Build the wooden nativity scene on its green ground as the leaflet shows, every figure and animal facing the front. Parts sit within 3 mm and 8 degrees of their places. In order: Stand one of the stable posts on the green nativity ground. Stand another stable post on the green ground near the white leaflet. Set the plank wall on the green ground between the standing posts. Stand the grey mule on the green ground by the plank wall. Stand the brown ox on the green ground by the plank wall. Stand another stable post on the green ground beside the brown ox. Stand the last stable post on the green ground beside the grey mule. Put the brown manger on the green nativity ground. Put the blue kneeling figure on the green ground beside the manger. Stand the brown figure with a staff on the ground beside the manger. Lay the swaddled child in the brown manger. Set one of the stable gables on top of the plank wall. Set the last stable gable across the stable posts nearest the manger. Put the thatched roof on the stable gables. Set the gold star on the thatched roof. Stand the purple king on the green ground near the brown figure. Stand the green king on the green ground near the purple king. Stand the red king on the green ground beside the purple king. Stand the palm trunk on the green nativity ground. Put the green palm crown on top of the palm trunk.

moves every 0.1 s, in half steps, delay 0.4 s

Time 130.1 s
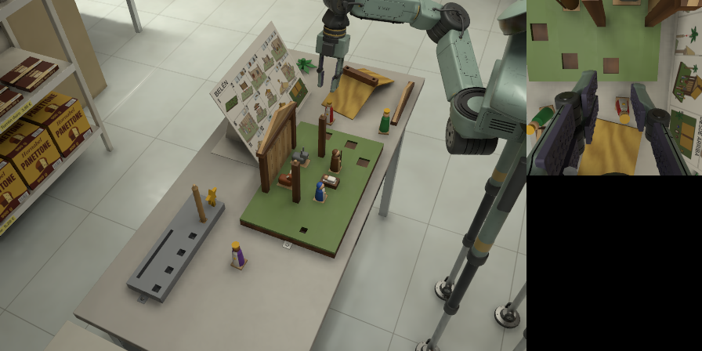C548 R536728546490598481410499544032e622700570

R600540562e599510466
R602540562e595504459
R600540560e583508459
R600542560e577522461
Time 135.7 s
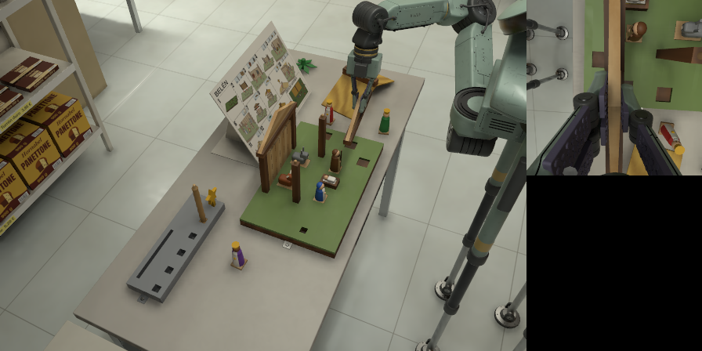C548 R550726516494598480408502539009e637691565

R414490455e401504474
R435498470500502504500e435500476
R463500485e467496485
R488500496500502502500e490500496
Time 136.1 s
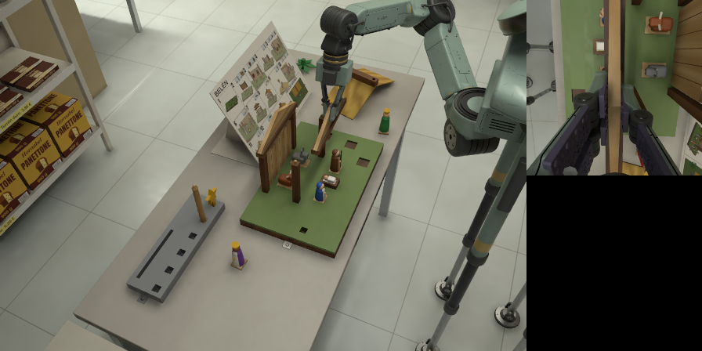C548 R528720502493598481409502542009e607687563

hold
hold
hold
hold
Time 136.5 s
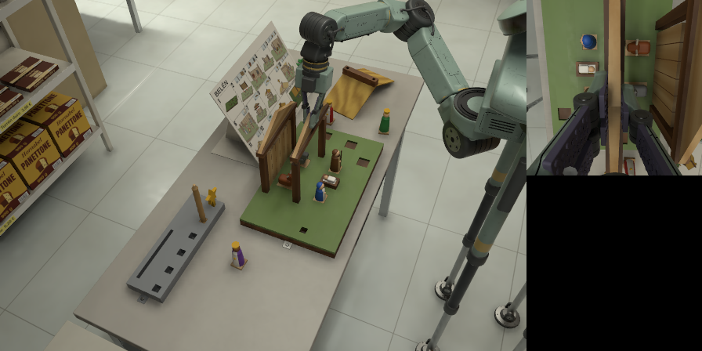C548 R516719496491598481410500543009e591687558

R500506500
R500514500
R500520502
R500518502
R500518500
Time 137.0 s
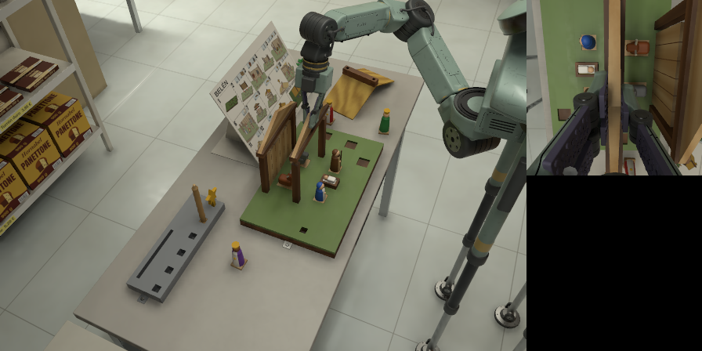C548 R516719496491598481410500544009e591687558

R500518500
R500512500
R500504500
hold
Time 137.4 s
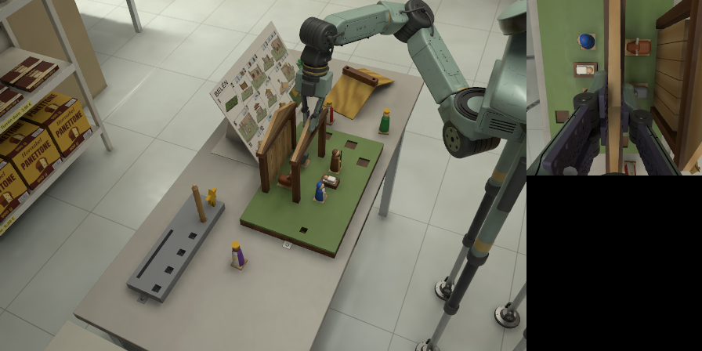C548 R516723496491598481410500544009e592689559

hold
R500504500500500500515
hold
hold
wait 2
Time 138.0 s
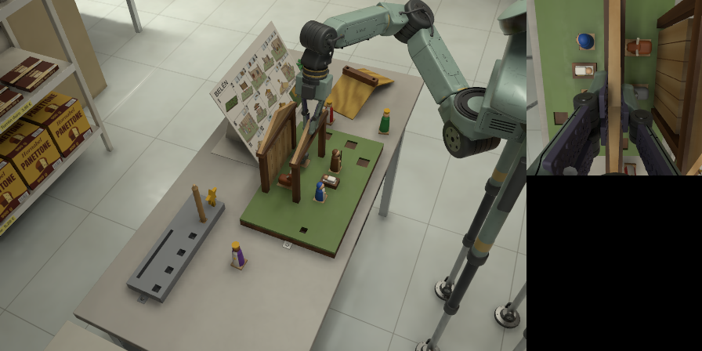C548 R516725496491598481410500544009e592689560

hold
hold
hold
R502484502
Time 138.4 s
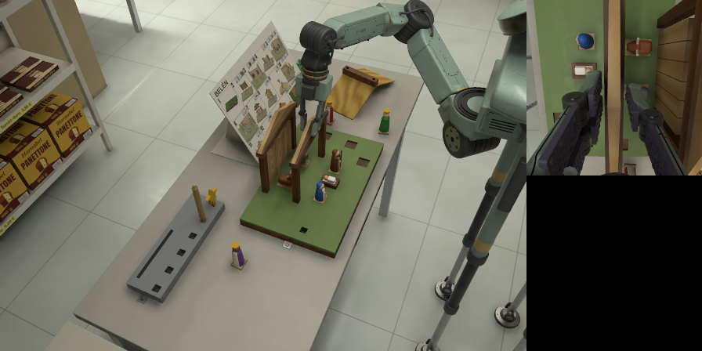C548 R516725496491598481410500544024e592690560

R504470508
R511470524504494502500
R519480539506486504500
R528490559506480504500
R535498573508476504520e543528528
R543508588510472506500e553538534
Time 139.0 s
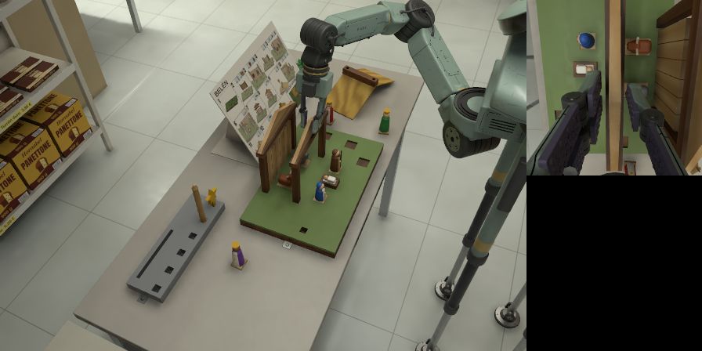C548 R517722497491598481410500544024e593689559

R548516600512468506500e561546536
R550522606512464506500
R550528606514464503500e577534523
R548532604514464503500e585516513
